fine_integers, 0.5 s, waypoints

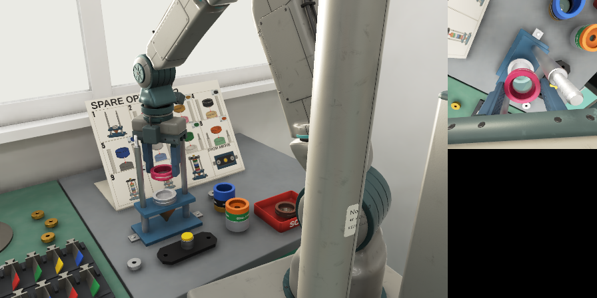R 464 158 160, -1 0 -100, -71 -71 0, 55. Camera -319 378 541, 83 -40 -39, -44 -90 -1
46403,15827,15981,29000,-12057,-111,5493

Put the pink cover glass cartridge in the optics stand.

46900,15865,12984,29036,-12052,-40,4494
